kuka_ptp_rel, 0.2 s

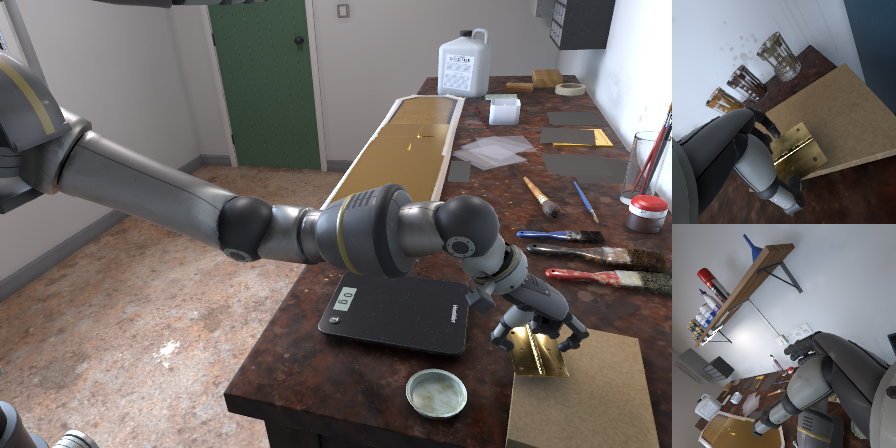R joints 89 23 -47 121 -125 60 -57, 467 118 511, -8 98 -16, 100 8 0, 81, tips 13 -10 103, 18 89 104, 3 90 105, -11 90 102, -24 88 86. L joints 57 20 -22 59 18 -69 20, 746 278 46, 0 0 -100, -98 -20 0, 36, tips 12 -6 93, 13 -72 93, 6 -37 53, -9 -36 47, -18 -35 43. Torso joints 279. Camera 661 -194 481, -30 83 -48, 95 30 -8

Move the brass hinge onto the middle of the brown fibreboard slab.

L: PTP_REL {A1 5.21, A2 -3.64, A3 -1.05, A4 -11.61, A5 -0.47, A6 5.34, A7 -2.30}
L: GRIP(20.8)
L: SET_thumb({thumb_x 1.0, thumb_y -0.1, thumb_z 0.0})
